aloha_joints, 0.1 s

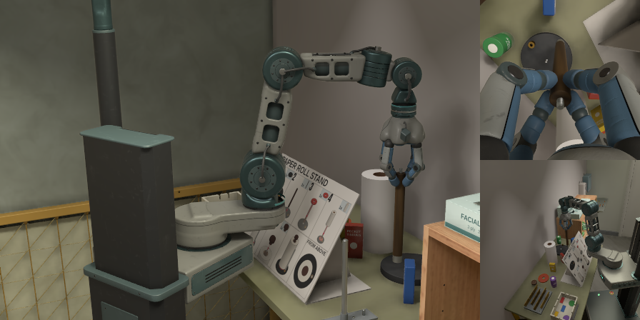R joints 42 14 4 97 0 80 -130, 375 -392 281, 0 0 -100, 28 96 0, 17, tips 0 -18 156, 18 0 157, 0 18 157, -18 0 157. Torso joints 589. Base. Camera -1121 -1092 808, 75 60 -28, 62 -78 -3
[0.726, 0.247, 0.063, 1.693, 0.003, 1.388, -2.267, 0.11, 0.000, -0.018, 0.156, 0.018, 0.000, 0.157, 0.000, 0.018, 0.157, -0.018, 0.000, 0.157, 0.589, 0.000, 0.000, 0.000]

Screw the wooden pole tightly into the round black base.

[0.715, 0.159, 0.143, 1.606, 0.002, 1.386, -2.446, 0.01, 0.000, 0.010, 0.139, -0.021, 0.000, 0.126, 0.000, -0.022, 0.126, 0.022, 0.000, 0.126, 0.589, 0.000, 0.000, 0.000]
